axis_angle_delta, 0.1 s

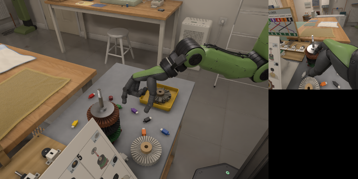R 519 -155 198, 41 45 -80, 76 -65 2, 42, tips 16 8 125, 15 86 125, 7 44 74, -10 40 66. Camera 604 251 594, -15 -76 -63, -98 21 -1

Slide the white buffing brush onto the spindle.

position: -1.5 3.0 -3.4; rotation: 0.18 -0.14 0.97 3.1; gripper: 4.2; thumb: 0.0 0.0 0.0; index: 0.0 -0.1 0.1; middle: 0.0 0.0 0.0; ring: 0.0 0.0 0.0
